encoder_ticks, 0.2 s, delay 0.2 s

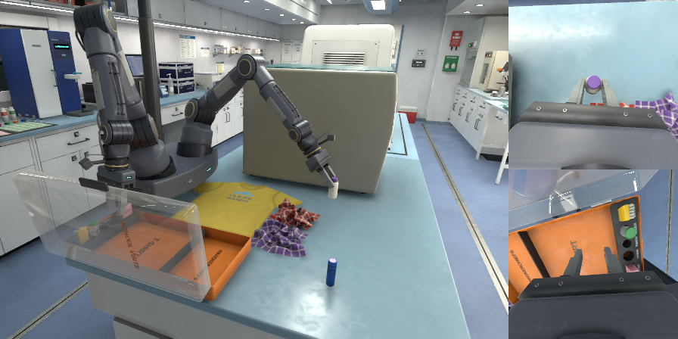R joints 48 -6 -13 147 -50 22 83, 131 -401 144, -3 -15 -99, -99 17 1, 41. L joints -23 59 -20 80 -22 7 21, 688 68 142, 63 -12 -77, -19 -98 0, 31. Torso joints 594. Base. Camera 816 -1031 579, -35 87 -34, 93 37 2
2595,1977,1901,3719,1483,2295,2990,41,1781,2721,1818,2960,1798,2132,2292,31,594,0,0,2048

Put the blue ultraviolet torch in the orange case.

2494,2044,2023,3667,1427,2348,3075,41,1780,2720,1818,2961,1798,2132,2292,27,594,0,0,2048
